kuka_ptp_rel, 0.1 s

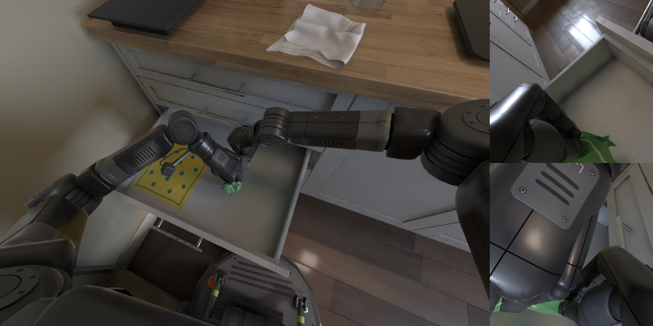R joints 99 7 -108 87 70 -36 21, 501 139 624, 0 0 -100, 36 93 0, 0, tips 14 36 125, 20 50 125, 4 51 127, -13 47 122, -28 49 109. L joints 48 48 -44 114 87 -79 -57, 400 153 624, 0 0 -100, 24 97 0, 0, tips 13 -36 126, 17 -50 125, 3 -51 126, -13 -47 121, -27 -49 109. Torso joints 110. Base. Head 14 46. Camera 211 21 1153, 44 17 -88, 23 -97 -7

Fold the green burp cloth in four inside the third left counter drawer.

L: PTP_REL {A1 -0.27, A2 0.27, A3 0.06, A4 0.40, A5 -0.01, A6 0.16, A7 0.10}
